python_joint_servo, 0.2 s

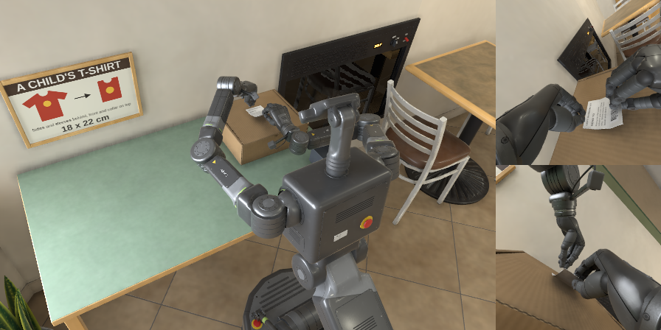R joints 76 39 -86 124 -26 -85 90, 577 -111 142, 85 -3 -53, 53 -2 85, 0, tips 15 42 123, 21 54 125, 4 54 125, -12 52 121, -27 51 109. L joints 92 8 -63 58 84 -59 -18, 655 -85 155, 11 -21 -97, -46 85 -24, 0, tips 15 -42 124, 22 -52 126, 4 -50 125, -13 -51 122, -27 -53 109. Torso joints 189. Base. Camera -487 655 1157, 59 -38 -71, -51 -86 4
right.servo_j([1.324, 0.687, -1.493, 2.157, -0.446, -1.488, 1.563])
right.gripper.move(0.000)
right.move_thumb(0.015, 0.042, 0.123)
right.move_index(0.021, 0.054, 0.125)
right.move_middle(0.004, 0.054, 0.125)
right.move_ring(-0.012, 0.052, 0.121)
right.move_little(-0.027, 0.051, 0.109)
left.servo_j([1.613, 0.132, -1.101, 1.015, 1.474, -1.031, -0.308])
left.gripper.move(0.000)
left.move_thumb(0.015, -0.042, 0.124)
left.move_index(0.022, -0.052, 0.126)
left.move_middle(0.004, -0.050, 0.125)
left.move_ring(-0.013, -0.051, 0.122)
left.move_little(-0.027, -0.053, 0.109)
torso.move(0.189)
base.move(0.000, 0.000, 0.000)

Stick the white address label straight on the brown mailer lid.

right.servo_j([1.325, 0.688, -1.492, 2.159, -0.444, -1.487, 1.563])
right.move_thumb(0.016, 0.050, 0.120)
right.move_index(0.020, 0.049, 0.123)
right.move_middle(0.004, 0.051, 0.123)
right.move_ring(-0.012, 0.051, 0.121)
left.servo_j([1.612, 0.113, -1.131, 0.999, 1.479, -0.999, -0.303])
left.move_thumb(0.015, -0.046, 0.123)
left.move_index(0.021, -0.049, 0.125)
